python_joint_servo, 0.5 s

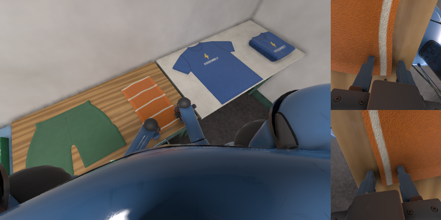R joints -6 -8 107 0 -99 -103, 384 -182 175, 0 0 -100, 94 34 0, 45. L joints -42 -11 110 0 -99 -28, 296 22 175, 0 0 -100, -94 -34 0, 45. Torso joints 724. Base. Camera 89 -12 989, 42 -9 -90, -20 -98 0
right.servo_j([-0.112, -0.139, 1.870, -0.002, -1.729, -1.803])
right.gripper.move(0.045)
left.servo_j([-0.731, -0.185, 1.914, -0.002, -1.726, -0.490])
left.gripper.move(0.045)
torso.move(0.724)
base.move(0.000, 0.000, 0.000)

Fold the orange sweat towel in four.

right.servo_j([-0.111, -0.135, 1.861, -0.001, -1.731, -1.804])
right.gripper.move(0.039)
left.servo_j([-0.729, -0.183, 1.903, 0.002, -1.724, -0.492])
left.gripper.move(0.038)
